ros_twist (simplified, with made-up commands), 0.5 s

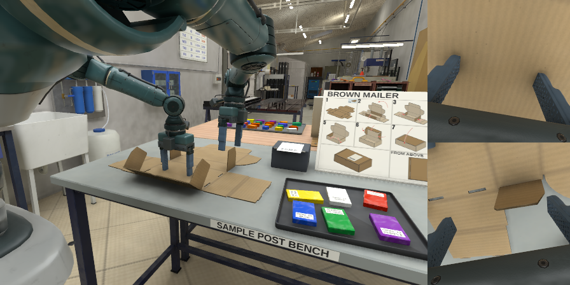R 593 -98 955, -12 2 -99, 99 -5 -12, 110. L 501 50 875, 1 0 -100, -4 -100 0, 89. Base. Camera -108 -389 1157, 87 43 -25, 45 -89 0

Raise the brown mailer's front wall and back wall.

right_twist: {linear: {x: -0.065, y: 0.002, z: 0.010}, angular: {x: 0.01, y: 0.06, z: 0.00}}
right_gripper: {position: 0.110}
left_twist: {linear: {x: 0.000, y: 0.000, z: 0.000}, angular: {x: 0.00, y: 0.00, z: 0.00}}
left_gripper: {position: 0.089}
cmd_vel: {linear: {x: 0.000, y: 0.000}, angular: {z: 0.000}}
